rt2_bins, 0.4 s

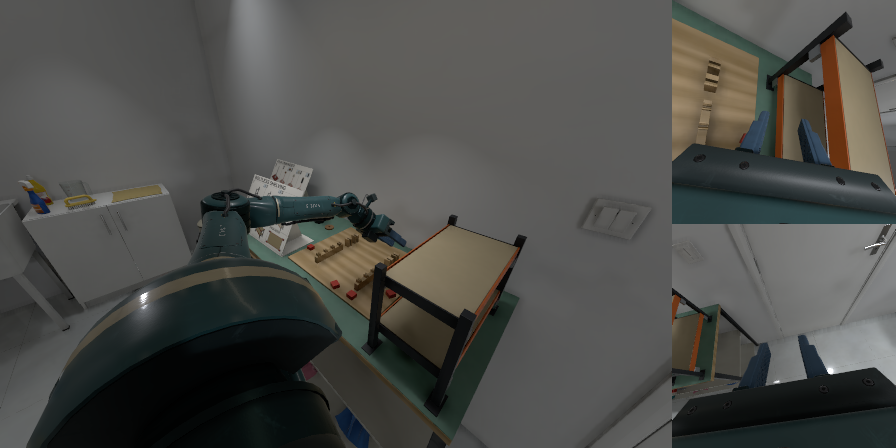R 406 -327 449, 75 14 -65, 21 -98 2, 40. L 526 509 207, 72 -29 -63, 5 -89 46, 42. Base. Head 61 27. Camera 74 80 573, 43 78 -45, 87 -49 0

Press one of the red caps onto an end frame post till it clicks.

0 128 128 128 128 128 128 163 108 125 83 177 137 106 158 128 128 128 128 128
